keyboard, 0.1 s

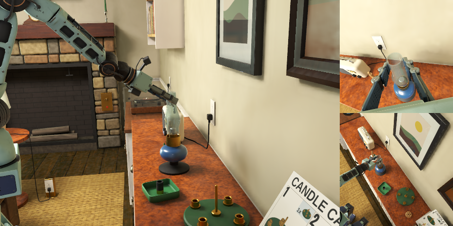R -8 244 1223, 74 54 41, 50 -4 -86, 40. Camera 542, -1 24 97, 100 3 0

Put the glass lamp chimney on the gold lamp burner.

> f2 x12
